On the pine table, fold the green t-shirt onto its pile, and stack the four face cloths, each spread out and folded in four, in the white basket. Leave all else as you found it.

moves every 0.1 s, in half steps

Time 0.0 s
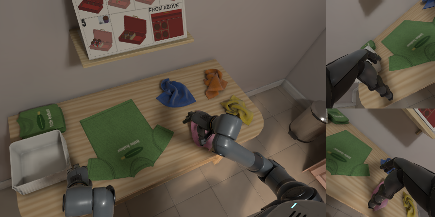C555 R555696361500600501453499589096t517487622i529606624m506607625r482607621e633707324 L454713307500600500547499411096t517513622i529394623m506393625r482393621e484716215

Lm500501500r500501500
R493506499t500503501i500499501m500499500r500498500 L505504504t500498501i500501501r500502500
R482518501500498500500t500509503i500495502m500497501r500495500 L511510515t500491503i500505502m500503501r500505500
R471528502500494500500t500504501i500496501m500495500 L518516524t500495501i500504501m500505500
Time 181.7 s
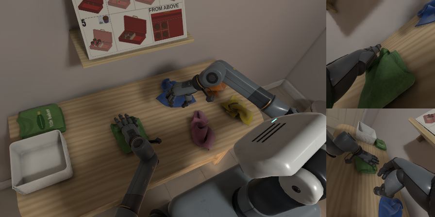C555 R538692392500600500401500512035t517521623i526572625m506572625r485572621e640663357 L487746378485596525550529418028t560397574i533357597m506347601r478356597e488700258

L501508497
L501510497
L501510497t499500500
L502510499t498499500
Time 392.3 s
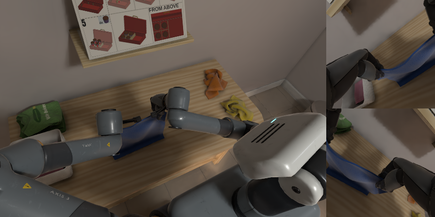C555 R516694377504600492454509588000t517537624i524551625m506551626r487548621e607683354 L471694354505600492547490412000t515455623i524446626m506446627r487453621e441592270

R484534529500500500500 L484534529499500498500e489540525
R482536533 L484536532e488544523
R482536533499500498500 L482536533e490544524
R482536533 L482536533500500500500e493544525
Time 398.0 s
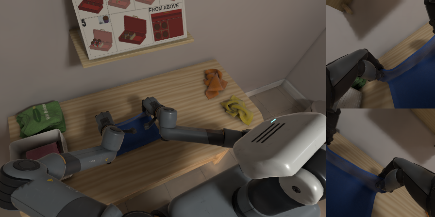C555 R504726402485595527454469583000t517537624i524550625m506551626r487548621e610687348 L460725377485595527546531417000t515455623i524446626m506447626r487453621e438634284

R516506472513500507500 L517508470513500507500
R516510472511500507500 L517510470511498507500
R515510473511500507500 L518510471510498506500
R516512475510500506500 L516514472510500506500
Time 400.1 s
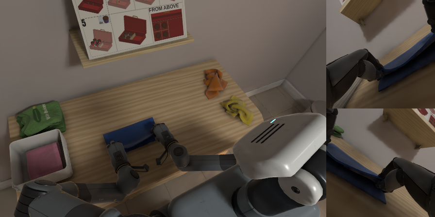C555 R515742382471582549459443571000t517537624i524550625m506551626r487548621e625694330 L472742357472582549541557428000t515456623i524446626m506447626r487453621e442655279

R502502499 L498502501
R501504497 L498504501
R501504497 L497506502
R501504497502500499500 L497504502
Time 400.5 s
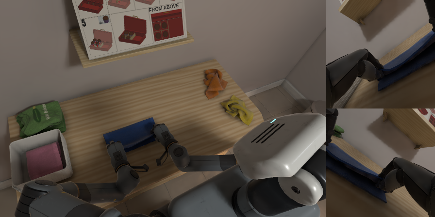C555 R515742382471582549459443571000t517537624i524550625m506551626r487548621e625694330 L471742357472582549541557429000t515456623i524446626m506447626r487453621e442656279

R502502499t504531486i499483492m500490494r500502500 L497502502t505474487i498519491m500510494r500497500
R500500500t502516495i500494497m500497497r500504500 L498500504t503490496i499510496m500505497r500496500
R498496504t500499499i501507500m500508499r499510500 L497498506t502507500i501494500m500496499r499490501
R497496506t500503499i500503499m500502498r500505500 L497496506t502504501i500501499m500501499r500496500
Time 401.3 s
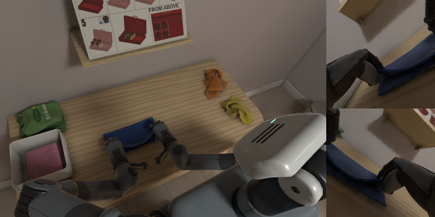C555 R514741384472582550459443571012t517533623i525562624m506561624r486560621e624694330 L470741360472582549541557429010t518467623i525441623m506440624r486441621e442655279

R498494504t500492500i501506501m500507500r499508500 L499494503t499506500i501493501m500493501r499492500
R499494503t500497500i500502501m500503500r500504500 L499496503r500495500
R502496499t500493500i501506500m500507500r499508500 L499496498t500507500i501492500m500492500r499491500
R503496494t500498500i500502500m500502500r500502500 L502496495t500502500i500498500m500498500r500498500
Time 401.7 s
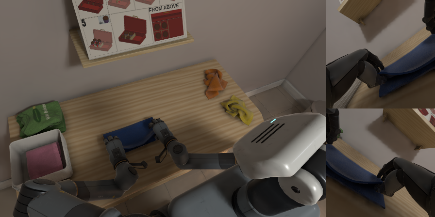C555 R514740384472582550459443571023t517527623i525567624m506567624r486567621e624694331 L470740360472582549541557429023t517473623i525433624m506433624r486433621e441654279

R507498487t500495500i500505500m500505500r500505500 L506496490t500505500i501495500m500495500r500495500
R509498483497500499500t500498500i500502500m500502500r500502500 L508498486499500498500t500503500i500498500m500497500r500498500
R511498480t500496500i500504500m500504500r500504500 L509498483497500499500t500505500i500495500m500495500r500496500
R513496479497500499500i500502500m500502500r500502500 L511498482497500499500t500502500i500498500m500498500r500498500e497494499
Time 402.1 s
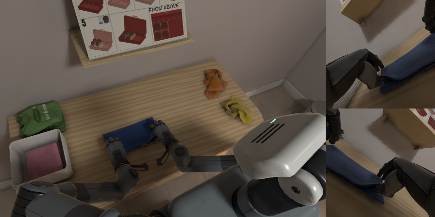C555 R516740380472583549459444572030t516524623i526570625m506571624r485571621e626694329 L471740357472583548541556428031t517477623i526430624m506429624r485429621e441654278

R513496479496500498500t500497500i500503500m500503500r500503500 L511496482496500498500t500503500i500497500m500497500r500497500
R511496480t500497500i500502500 L511496482t500503500i500497500r500497500
R511496482496500498500t500497500i500503500m500503500r500503500 L509496483497500499500m500498500
R510494485496500498500e511496499 L508494486496500498500t500503500i500497500m500498500r500498500
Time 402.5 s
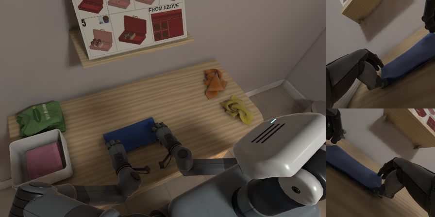C555 R518739376473584547458446573037t516520623i526573625m506574625r485574621e629694327 L473739353473584546542554427037t517480623i526426624m506427624r485426621e440653277

R510492490495502496500t500497500i500503500m500503500r500503500e510494501 L507490489494502497500m500497500r500498500
R511488491494502497500e511496499 L510486490494506497500t500503500i500498500m500497500r500497500
R515482494491502496500t500497500i500503500m500503500r500503500 L509482492494512497500t500503500i500497500m500497500r500497500
R517478497490502494500 L509478492491516496500t500503500r500497500
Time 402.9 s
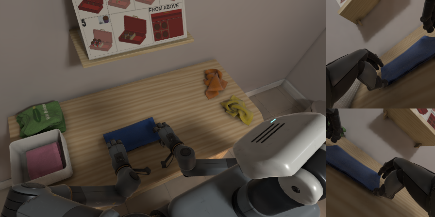C555 R521736374476588542458452577042t516518623i526576625m506577625r485577621e631693326 L476736351478587544538549422043t517483623i526423624m506423624r485423621e438649275

R519474501492502493500t500496500i500503500m500503500r500503500 L510474494490516494500t500503500i500497500m500497500r500497500
R517476502493502495500 L511476496490516494500
R514480501491502496500i500503500m500502500r500503500 L511480499491514496500t500503500i500498500m500498500r500498500
R512486500494502497500 L508484498495510498500t500502500e495474498
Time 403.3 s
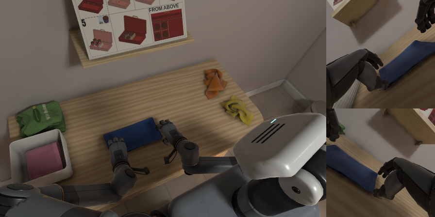C555 R525731375480591537457458580048t516514623i526579625m506579625r484580621e634691327 L478731350485591539531542415048t517486623i526421624m506421624r485421621e435642272

R507492501m500501500 L502490499497506499500m500499500
hold
L500500500
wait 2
Rt501499500
R505496502497502499500 L501498502498504501500i500499500r500499500
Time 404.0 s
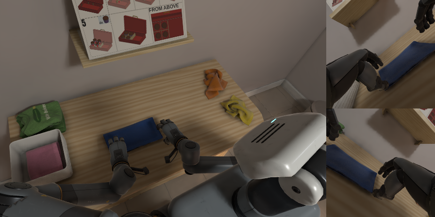C555 R526731375481591537457458580049t516514623i527580625m506580625r484580621e635691327 L478730350487591539529541414049t516487623i527421624m506420624r484420621e435639272

R515490506496504498500 L500496504497508499500
R523482508494506497500 L502494508495514498500t500501500m500499500
R531478510494508497500 L502492512492518498500i500499500r500499500
R536474512493510495500 L503490514492522498500t500502500i500498500m500498500r500499500
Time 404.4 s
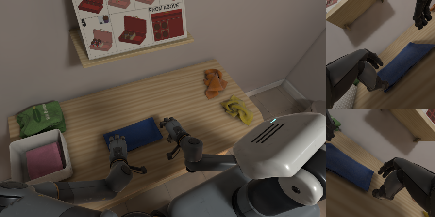C555 R530727376484593534460463584050t517513623i527580625m506580625r484580621e637690326 L479729351491593536521537410051t516487623i527420624m506419624r484419621e434636272

R540474514491512496500 L505490513490524499500m500499500r500499500
R543470515491512496500e521486504 L506488515489526497500m500499500r500498500e499466503
R546470516490512494500e523482508 L507488517487526498500m500499500r500499500
R548470516488514495500 L505490518488528500500i500499500r500499500
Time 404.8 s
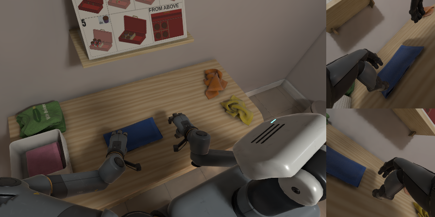C555 R540721379489595528467470589050t517513623i527580625m506580625r484580621e642687327 L480727354498595530504530405053t516488623i527418624m506418624r484418621e433629272

R550470520488514495500 L506490519488528500500
R552470519489514497500 L506492519489528501500
R552472519491514496500 L506494519491528500500
R551476517491514496500 L509496520491528500500
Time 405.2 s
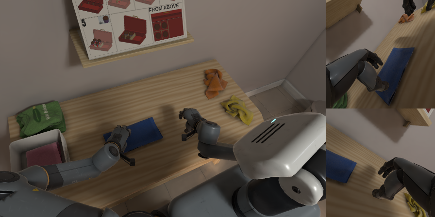C555 R551715383494598521476478595050t517513623i527580625m506580625r484580621e647683326 L482726358503597522484522404054t516488623i527417624m506418624r484418621e434625274

R551478517491516496500e521482500 L507500521489528501500
R552482519492516498500e522482499 L508502523490530503500
R553484521495516498500e524482493 L510504526492532502500
R555486520495516498500 L513508527492532502500t500501500
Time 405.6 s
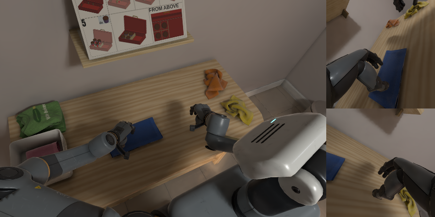C555 R563711387498599515487485598050t517513623i527580625m506580625r484580621e652679325 L484726363506599514462515409054t516488623i527417624m506418624r484418621e435628276

R557486520495516498500 L511508528493532504500
R561488523495518498500 L511508528493532504500
R565488525495520498500 L513510527493532504500
R568488526495520498500 L512512525494530506500
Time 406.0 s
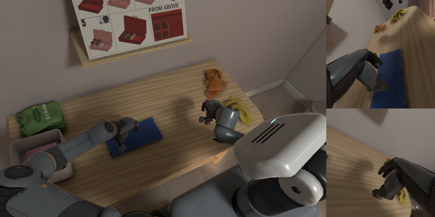C555 R576708391500599511500489599050t517513623i527580625m506580625r484580621e657676321 L487728369506600507440509420055t516489623i527417624m506418624r484418621e437635281

R569488525495522498500e521482484 L511512524494530506500
R569488525496522500500 L509512520496526505500
R569490525496522500500 L507512517498522504500
R569492525495520498500 L505514513498520504500
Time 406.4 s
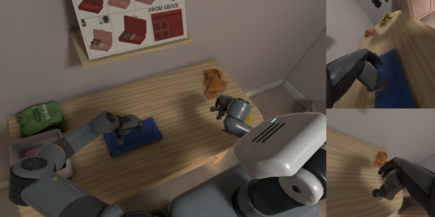C555 R591705397500600507516493598050t517513623i527580625m506580625r484580621e660673317 L489731373503600503425504434055t516489623i527417624m506418624r484418621e441640288

R567490524495520498500 L502514512497518502500
R564490524496520500500e509492488 L503518510498516501500
R563492522496520500500e508492491 L502520508499514503500
R560492521497518499500e505496493 L502520508499514503500
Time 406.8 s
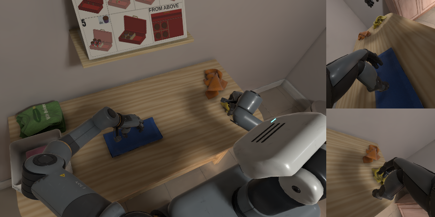C555 R606704402501600503531497595050t517513623i527580625m506580625r484580621e662671314 L489735376502600501417502444055t516489623i527417624m506418624r484418621e444644292

R555494520498516501500e503498494 L502520508499514503500
R549494518498516501500 L503520505500512500500
R544494517497514499500 L503518505500510500500
R536494514497512499500 L500516504499508503500
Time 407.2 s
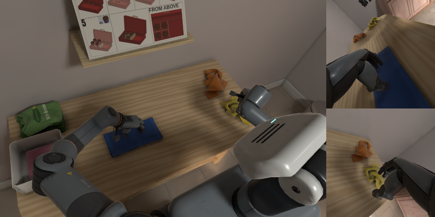C555 R617702405500600501542499591050t517513623i527580625m506580625r484580621e663671313 L490739377501600500412501452055t516489623i527417624m506418624r484418621e448649295

R529494511498508501500 L502512503499508503500
R521496509498506501500 L501508502
L500504500500502500500
hold
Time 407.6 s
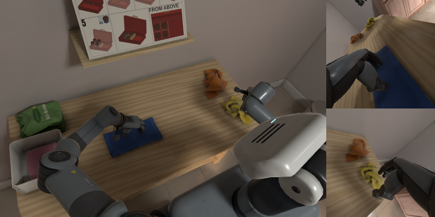C555 R621702407499600499546501589050t517513623i527580625m506580625r484580621e662672313 L490741378500600500411500455055t516489623i527417624m506418624r484418621e449650297

R499500498
hold
L500502500
L500504500
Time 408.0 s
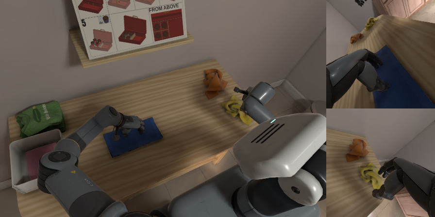C555 R621702407500600499546501589050t517513623i527580625m506580625r484580621e663672313 L490741377500600500411500455055t516489623i527417624m506418624r484418621e449650297

L500506500
L500508500
L500508500
L500508500
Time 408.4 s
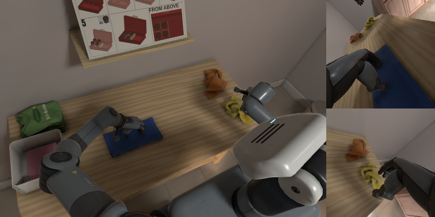C555 R621702407500600499546501589050t517513623i527580625m506580625r484580621e663672313 L490743378500600500411500455055t516489623i527417624m506418624r484418621e450651297

L502506499
L502506499
L500506500
L498508501
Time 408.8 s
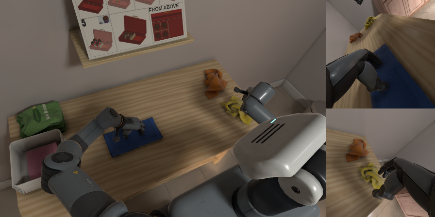C555 R621702407500600499546501589050t517513623i527580625m506580625r484580621e663672313 L490744377500600500411500455055t516489623i527417624m506418624r484418621e451652297

L498508501
L500508500
L500508500t500496500i500502500m500501500r500505500
L499508498t501490500i500505500m500502500r501506500
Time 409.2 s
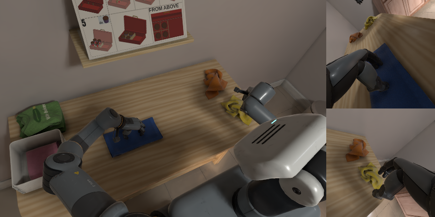C555 R621701407500600499546501589050t517513623i527580625m506580625r484580621e663671313 L490745378500600500411500455055t517489623i527418624m506418624r484418621e451653297

Lt501484499i499508500m500504500
Lt501485499i499509500m500504500r500503500
Lt501482497i499511499m500507499r500504500
Lt501490498m500507499r501506500
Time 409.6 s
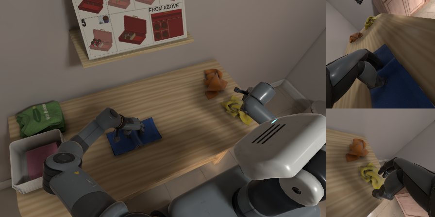C555 R621702407500600499546501589050t517513623i527580625m506580625r484580621e663672313 L490745378500600500411500455033t517474622i526426624m506422624r485424621e451653297

L497508499t500496499m500506500r501507500
Lt500502501i500503500m500504501r501506500
L499508498t500503501i500501500
Lt499506502i500499501m500500501r500499500
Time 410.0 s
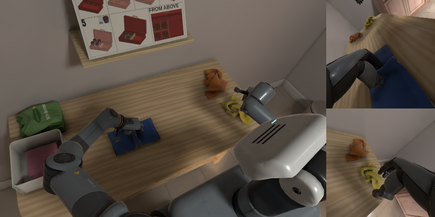C555 R621702407500600499546501589050t517513623i527580625m506580625r484580621e663672313 L490745378500600500411500455024t518470622i526431624m506428624r485431621e451653297

Lt499509502i500498501m500500501r500497500
L496508498t499509502
Lt500502501r500502500
Lt500494499i500502500m500501500r500505500
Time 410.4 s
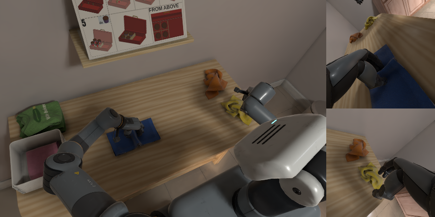C555 R621701407500600499546501589050t517513623i527580625m506580625r484580621e663672313 L490745378500600500411500455030t517476624i526430624m506428625r485429621e451653297

Lt501488497i500505499m500503499
Lt501487497i500506499m500504499
Lt502483495i499509498m500505499r500502500
L498506497t502482494i499511497m500506499
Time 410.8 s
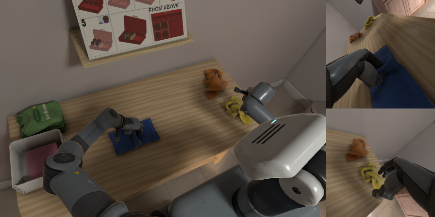C555 R621702407500600499546501589050t517513623i527580625m506580625r484580621e663672313 L490745378500600500411500455013t518463621i525435623m506432624r486434621e451653297

Lt503477490i499515495m500508498r500502500
L499508498t502481492m500507498r500503500
L499508498t502484494i499512497r500503500
Lt502487495i499510497m500505499r500503500
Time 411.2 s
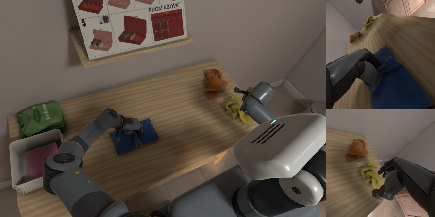C555 R621701407500600499546501589050t517513623i527580625m506580625r484580621e663672313 L490746378500600500411500455005t518458620i525437623m506435623r486436621e451653297

Lt502483493i499513496m500507499r500503500
Lt502484493i499513496
Lt503478489i499517494m500509497r500502500
Lt503476488i499518494m500509497r500502500
Lm500509497
Lt504475487i498518493
Li498519493m500510497r500502500
Lt504474487
hold
Lt504474486i498520492m500510496r500502499
hold
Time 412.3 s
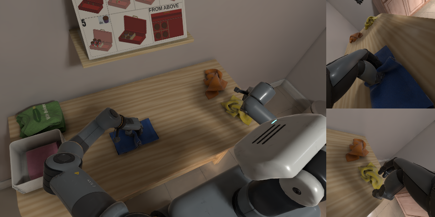C555 R621701407500600499546501589050t517513623i527580625m506580625r484580621e663672313 L490745378500600500411500455004t518458621i525438624m506437624r486442621e451653297

Lt504474486
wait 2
L497500499
L497498499
L499494498
L499486498
